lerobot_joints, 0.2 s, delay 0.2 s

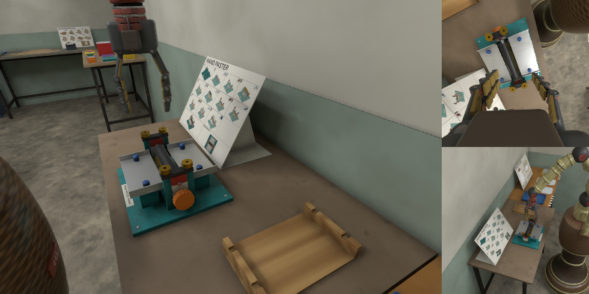R joints -29 -5 40 104 -1 40 132, 423 216 239, 1 0 -100, -98 22 -1, 80. Torso joints 272. Base. Camera 388 -384 433, 30 82 -49, 93 -36 -3
{"j1.pos": -28.9, "j2.pos": -5.1, "j3.pos": 40.2, "j4.pos": 104.4, "j5.pos": -0.5, "j6.pos": 40.2, "j7.pos": 131.9, "grip.pos": 61, "t1.pos": 272.4, "forward.pos": 0.0, "left.pos": 0.0, "turn_left.pos": 0.0}

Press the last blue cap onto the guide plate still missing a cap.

{"done": true}
